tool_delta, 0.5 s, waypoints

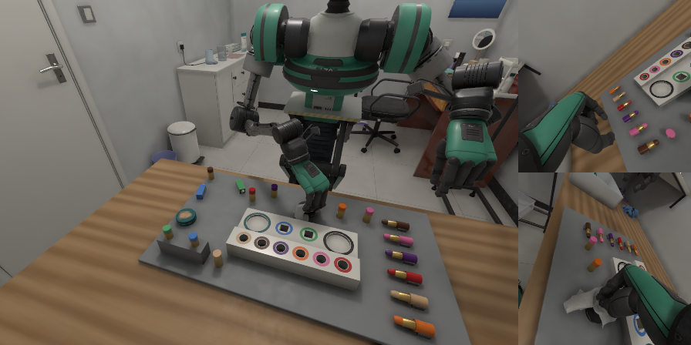R 153 468 493, 0 100 0, 66 0 -75, 0, tips 12 41 123, 21 46 124, 4 50 125, -12 47 122, -28 49 110. L 378 316 389, 0 100 1, 31 -1 95, 15, tips 15 -26 124, 15 -68 126, 6 -44 75, -10 -40 66, -22 -39 60. Base. Camera 1292, 0 59 81, 100 0 0

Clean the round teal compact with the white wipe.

R487485503500500500500t509538478i497479488m501488494r500501500l500501500 L500500500500500500499t500500500i501500499m500500500r500500500l500499500 B500500500
